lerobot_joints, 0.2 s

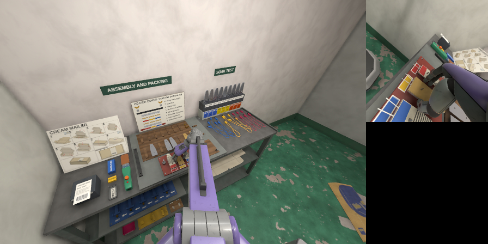R joints 44 81 23 37 -95 -119, 446 -231 846, 9 1 -100, 31 95 4, 44, tips 15 18 122, 24 78 123, 6 78 123, -8 32 78, -19 32 71. Torso joints 626. Base. Camera 20 113 1618, 59 -52 -62, -66 -75 0
{"j1.pos": 43.8, "j2.pos": 80.5, "j3.pos": 23.0, "j4.pos": 36.6, "j5.pos": -94.9, "j6.pos": -118.6, "grip.pos": 48, "thumb_x.pos": 14.9, "thumb_y.pos": 18.3, "thumb_z.pos": 121.7, "index_x.pos": 24.0, "index_y.pos": 77.7, "index_z.pos": 123.1, "middle_x.pos": 6.2, "middle_y.pos": 77.8, "middle_z.pos": 122.7, "ring_x.pos": -8.3, "ring_y.pos": 31.6, "ring_z.pos": 78.1, "little_x.pos": -18.6, "little_y.pos": 31.9, "little_z.pos": 70.6, "t1.pos": 625.8, "forward.pos": 0.0, "left.pos": 0.0, "turn_left.pos": 0.0}

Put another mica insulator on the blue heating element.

{"j1.pos": 43.8, "j2.pos": 82.0, "j3.pos": 20.7, "j4.pos": 36.7, "j5.pos": -96.1, "j6.pos": -117.7, "grip.pos": 49, "thumb_x.pos": 14.9, "thumb_y.pos": 17.7, "thumb_z.pos": 121.7, "index_x.pos": 23.9, "index_y.pos": 77.2, "index_z.pos": 122.8, "middle_x.pos": 6.2, "middle_y.pos": 77.3, "middle_z.pos": 122.7, "ring_x.pos": -8.3, "ring_y.pos": 31.6, "ring_z.pos": 78.1, "little_x.pos": -18.3, "little_y.pos": 32.0, "little_z.pos": 70.8, "t1.pos": 625.9, "forward.pos": 0.1, "left.pos": 0.2, "turn_left.pos": 0.0}
